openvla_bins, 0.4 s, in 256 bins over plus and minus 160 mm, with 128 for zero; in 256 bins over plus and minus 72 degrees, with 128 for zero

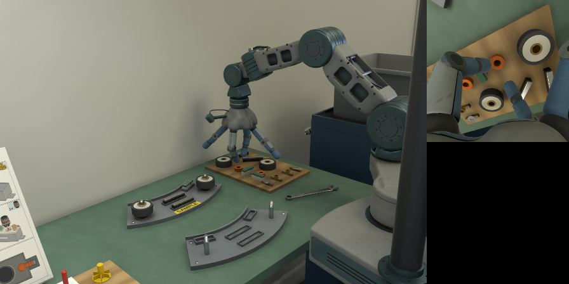R 86 41 1421, 4 94 33, 46 -31 83, 35, tips 0 -27 157, 124 0 138, 0 27 157, -124 0 138. Camera 582, -4 -94 -34

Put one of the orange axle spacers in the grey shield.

124 149 134 129 129 128 57 128 128 128 128 128 128 128 128 128 128 128 128
